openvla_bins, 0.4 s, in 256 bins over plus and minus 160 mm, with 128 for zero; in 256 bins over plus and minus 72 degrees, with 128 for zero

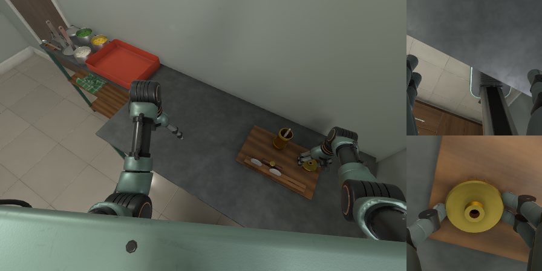R 488 128 890, 0 50 86, -99 -12 7, 63, tips 0 -41 145, 12 40 146, -12 39 147. L -158 0 744, 0 50 86, 100 7 -4, 126, tips 0 75 145, 12 -74 147, -12 -74 147. Base. Camera 862, 0 -50 -86

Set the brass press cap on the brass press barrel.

127 125 124 128 128 128 93 128 142 122 128 115 125 128 116 125 128 128 128 128 128 128 255 128 128 128 128 128 128 128 128 128 128 128 128
